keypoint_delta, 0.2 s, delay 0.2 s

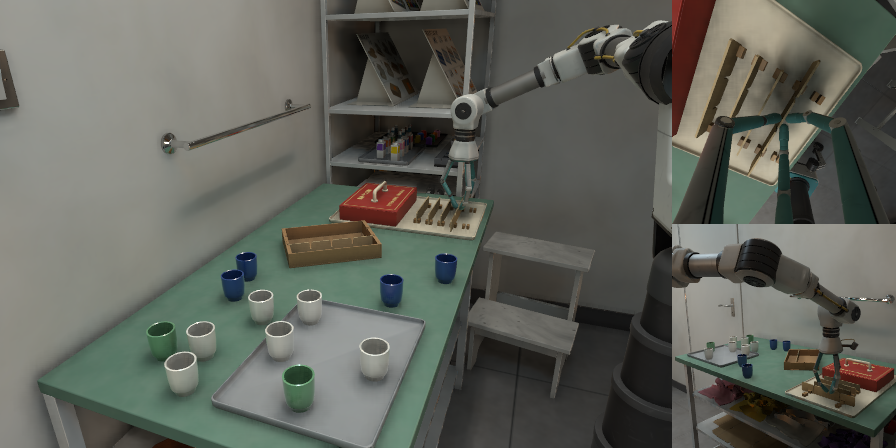R 367 507 1395, 0 100 0, 92 0 -39, 8, tips 0 -11 199, 8 5 198, -9 5 198. Base. Camera 548, -1 37 93, 100 3 0

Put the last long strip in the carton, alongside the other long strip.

R500509500506500497494501502t500501501i497498501m504498501
